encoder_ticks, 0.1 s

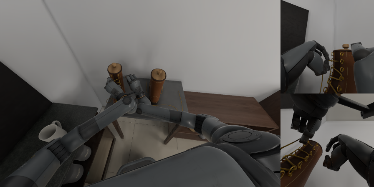R joints 24 36 -55 95 67 60 -40, 628 -66 212, 94 32 10, -10 1 99, 3, tips 17 32 108, 25 60 109, 6 44 75, -13 40 66. L joints 36 21 -58 104 120 98 -66, 613 35 212, 93 11 -34, -19 -65 -74, 0, tips 16 -40 108, 24 -50 109, 6 -45 65, -13 -42 58. Torso joints 633. Base. Camera 125 -21 629, 62 -17 -76, -27 -96 0
2316,2452,1418,3125,2806,2735,1589,3,17,32,108,25,60,109,6,44,75,-13,40,66,2459,2284,1392,3231,3419,3168,1292,0,16,-40,108,24,-50,109,6,-45,65,-13,-42,58,633,0,0,2048

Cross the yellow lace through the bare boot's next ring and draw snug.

2311,2436,1421,3128,2817,2743,1609,3,18,32,108,25,61,109,6,44,75,-13,40,67,2459,2292,1394,3234,3426,3151,1297,0,18,-45,105,23,-46,106,6,-44,65,-13,-42,58,633,0,0,2048
